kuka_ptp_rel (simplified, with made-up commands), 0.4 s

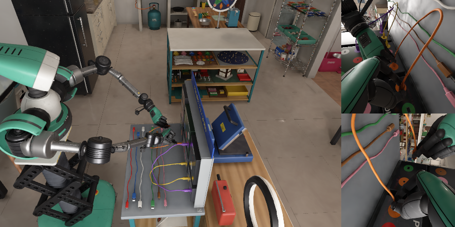R joints 91 9 -121 65 5 -10 36, 664 73 846, 79 -1 -61, 2 100 0, 0, tips 15 38 125, 16 54 126, 6 45 63, -10 43 56, -22 42 51. L joints 94 56 -118 90 -10 8 31, 618 206 866, 77 1 -64, -1 100 -1, 2, tips 15 -34 124, 16 -58 126, 7 -45 63, -10 -43 56, -22 -42 51. Torso joints 263. Base. Camera 568 -888 1840, 5 78 -62, 100 -5 2

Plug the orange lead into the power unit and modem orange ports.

R: PTP_REL {A1 -0.07, A2 0.10, A3 0.00, A4 -0.74, A5 -0.01, A6 0.80, A7 -0.07}
R: SET_thumb({thumb_x 1.6, thumb_y 9.7, thumb_z -5.9})
R: SET_index({index_x 1.8, index_y -9.7, index_z -7.1})
L: PTP_REL {A1 -0.03, A2 -0.07, A3 0.01, A4 -0.10, A5 0.01, A6 0.03, A7 0.01}
L: GRIP(0.0)
